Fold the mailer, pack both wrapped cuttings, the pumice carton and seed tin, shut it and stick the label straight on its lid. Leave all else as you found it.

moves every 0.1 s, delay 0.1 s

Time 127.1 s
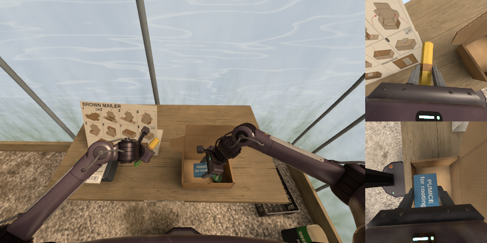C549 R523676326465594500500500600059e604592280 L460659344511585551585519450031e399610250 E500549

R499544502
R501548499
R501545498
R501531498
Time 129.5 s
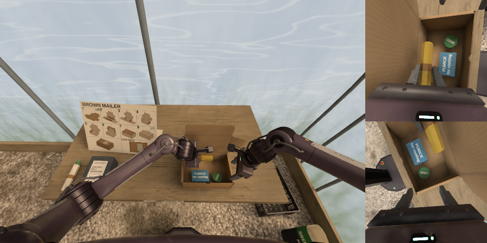C549 R569668321482598508540500592066e623578262 L529672342534589530500532405031e435614279 E500549

R565491492499517494497 L527501504
R565491491499517493500 L511500502
R562491491499517493497
R548493493499516493500 L498498499
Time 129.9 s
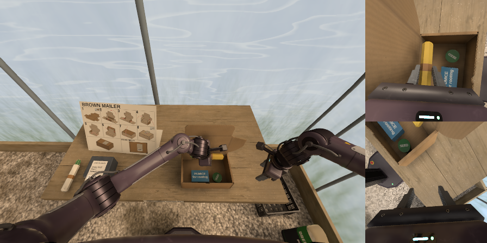C549 R594665319493599509560497580060e629566251 L533672343534589531500533405031e441614281 E500549

R531495495499515494500
R515497498499510496500
hold
hold
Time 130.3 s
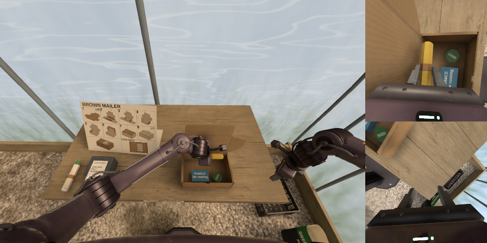C549 R603664318500600509571494570060e630564249 L534672343534589531501532405031e441614281 E500549

hold
hold
hold
hold
R498499499 L498499499
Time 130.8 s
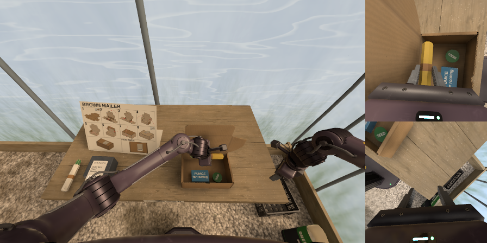C549 R603664318500600509571494571060e630564250 L534672343534589531501533405031e441614281 E500549

hold
L498499499
hold
hold
L499521498
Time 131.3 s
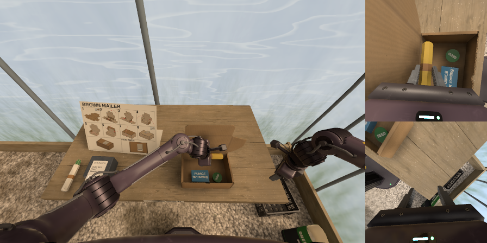C549 R603664318500600509571494571060e630564250 L533672343534589531501532405031e441614281 E500549

L499542499
L499549499
L499546499
L498532498
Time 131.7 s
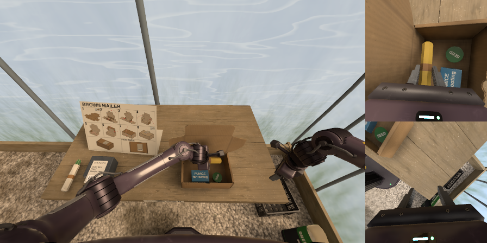C549 R603664318500600509571494571060e630564250 L534690343534589531501532405031e444614280 E500549

L498515498500500500508
L498505499
L499501499
hold
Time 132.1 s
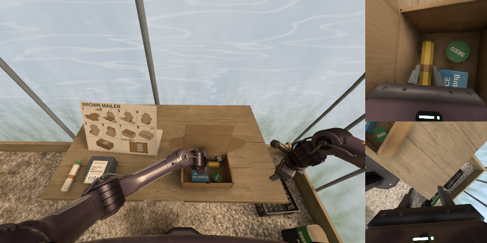C549 R603664318500600509571494571060e630564250 L533697343534589530501532405029e445614280 E500549

hold
hold
L499498499
L499492499
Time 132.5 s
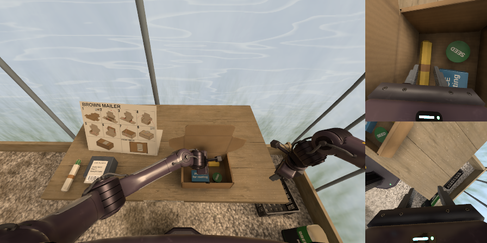C549 R603664318500600509571494571060e630564250 L533697343534589530501532405039e445614280 E500549

L499484499
L499472499
L498462499
L499457499
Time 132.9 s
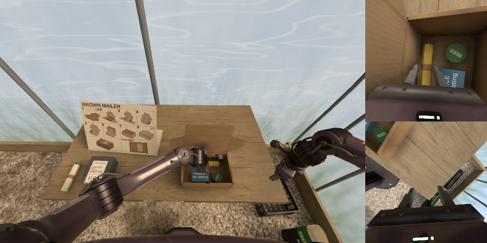C549 R603664318500600509571494571060e630564250 L533688343534589531501532405039e442614280 E500549

L495459498
L472473494
L447488490
L434495488e448500482
